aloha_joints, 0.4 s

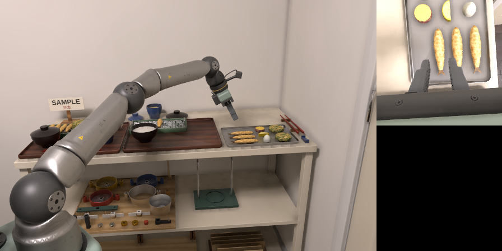R joints -21 66 -57 36 35 71 37, 812 8 911, 32 -30 -90, -68 -73 0, 28. Torso joints 383. Base. Camera -138 -672 1333, 66 65 -37, 69 -72 -4
[-0.370, 1.145, -1.000, 0.629, 0.608, 1.247, 0.644, 0.26, 0.383, 0.000, 0.000, 0.000]

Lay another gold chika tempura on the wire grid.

[-0.335, 1.206, -0.974, 0.605, 0.615, 1.197, 0.649, 0.26, 0.383, 0.000, 0.000, 0.000]
